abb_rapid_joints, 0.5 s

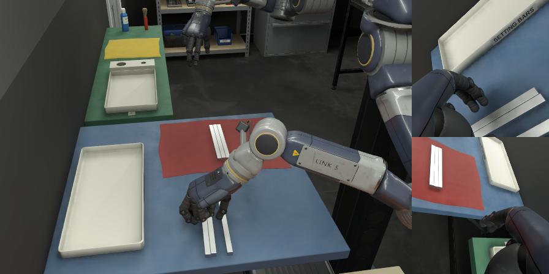R joints 88 70 -75 101 101 -84 -50, 395 -331 149, 0 0 -100, 51 86 0, 96, tips 15 -12 123, 24 105 124, 6 106 125, -10 40 66, -22 39 60. L joints 86 47 -96 113 33 -67 25, 449 278 30, 0 0 -100, -100 2 0, 39, tips 15 -20 124, 24 -74 125, 6 -73 125, -10 -41 62, -21 -40 56. Torso joints 607. Base. Camera 518 852 630, -10 -82 -56, -99 12 0
T_ROB_R: MoveAbsJ [88.3,69.7,-74.7,101.0,100.8,-84.1,-49.5], vmax, fine, tool0;
T_ROB_R: g_MoveTo 96.0;
T_ROB_R: Set_thumb [15.1,-12.3,123.0];
T_ROB_R: Set_index [23.9,105.4,124.4];
T_ROB_R: Set_middle [6.1,106.3,125.3];
T_ROB_R: Set_ring [-10.1,40.0,65.9];
T_ROB_R: Set_little [-21.6,39.1,59.8];
T_ROB_L: MoveAbsJ [86.2,47.2,-96.0,113.2,32.8,-67.1,25.4], vmax, fine, tool0;
T_ROB_L: g_MoveTo 38.6;
T_ROB_L: Set_thumb [15.1,-20.0,123.9];
T_ROB_L: Set_index [24.0,-73.8,125.4];
T_ROB_L: Set_middle [6.0,-73.4,124.9];
T_ROB_L: Set_ring [-10.2,-41.1,62.4];
T_ROB_L: Set_little [-21.4,-39.9,56.5];
Set_torso [606.8];
Set_base [0.0,0.0,0.0];

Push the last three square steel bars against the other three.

T_ROB_R: MoveAbsJ [88.3,69.7,-74.7,100.9,100.8,-84.1,-49.5], vmax, fine, tool0;
T_ROB_R: Set_thumb [14.9,-12.0,123.1];
T_ROB_R: Set_index [23.1,105.6,124.2];
T_ROB_R: Set_middle [6.0,106.3,125.3];
T_ROB_R: Set_ring [-10.2,40.0,65.9];
T_ROB_R: Set_little [-21.3,39.2,59.8];
T_ROB_L: MoveAbsJ [90.8,46.5,-99.1,116.0,32.2,-67.1,24.7], vmax, fine, tool0;
T_ROB_L: g_MoveTo 70.3;
T_ROB_L: Set_thumb [15.2,-4.1,123.9];
T_ROB_L: Set_index [24.0,-89.5,125.4];
T_ROB_L: Set_middle [6.0,-89.2,124.9];
T_ROB_L: Set_ring [-10.2,-41.3,64.7];
T_ROB_L: Set_little [-20.8,-39.7,58.9];
Set_base [0.1,0.0,0.0];
